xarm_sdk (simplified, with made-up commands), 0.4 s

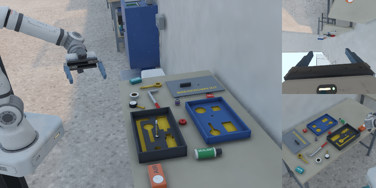R 451 25 411, 59 -74 -32, 75 65 -12, 110. Base. Camera 896 -732 813, -27 83 -49, 96 27 -7
arm.set_servo_cartesian([451.5, 24.9, 410.9, -159.8, 70.2, 150.1])
arm.set_gripper_position(850)
base.move(0.0, 0.0, 0.0)

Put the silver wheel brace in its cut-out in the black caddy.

arm.set_servo_cartesian([451.1, 26.9, 410.8, -159.8, 70.3, 150.1])
base.move(-0.3, 0.2, 9.2)
